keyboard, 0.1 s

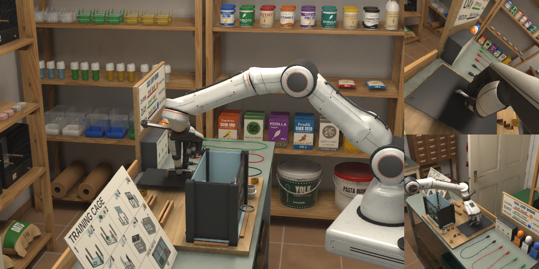R -82 816 1999, 0 100 0, 18 0 98, 5, tips 21 55 175, 33 81 177, 9 81 176, -14 59 81, -31 59 73. Base. Camera 889, 0 32 95, 100 1 0

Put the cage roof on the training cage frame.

> r10 x5 ring 0 2 0 little 0 1 -1
